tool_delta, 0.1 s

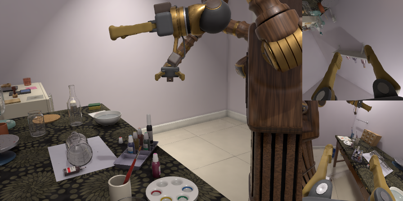R 72 194 1169, -8 7 -99, -100 -5 8, 100. L -68 -7 630, -98 9 16, -16 2 -99, 63. Camera 418, -2 25 97, 100 6 0

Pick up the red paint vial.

R500501499500500500500 L531489528494518492471
